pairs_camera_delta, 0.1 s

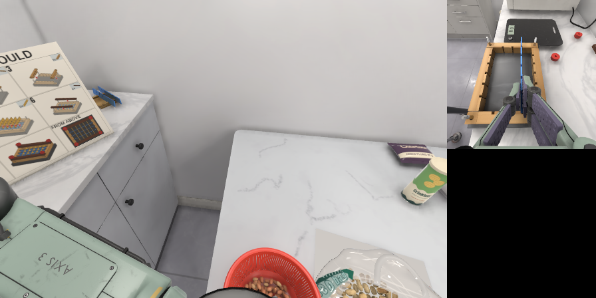R -591 467 29, -12 99 -3, -99 -11 11, 2. Base. Head 9 43. Camera 450, 0 -73 -68

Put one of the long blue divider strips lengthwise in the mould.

position x=-2 y=+3 z=+1 rotation rx=-0.1 ry=+0.1 rz=+0.0 grip=-2 | base forward=+0 left=+0 turn_left=+0.0
